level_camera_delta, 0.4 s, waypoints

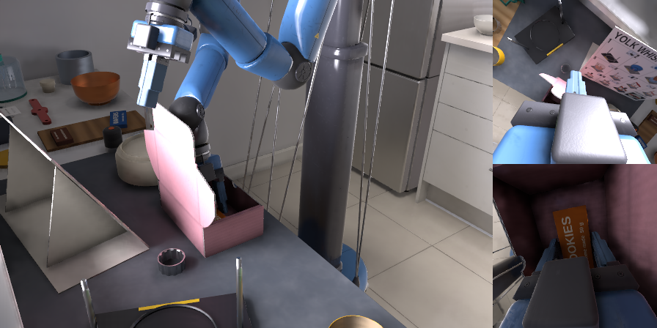R -90 598 860, 19 94 -30, -84 0 -54, 63. L -167 283 735, -25 89 -38, -84 0 55, 0. Base. Camera 1421, 0 48 87, 100 1 0

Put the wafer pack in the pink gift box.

R500498501500500500506 L500500500500500500501 B500500500
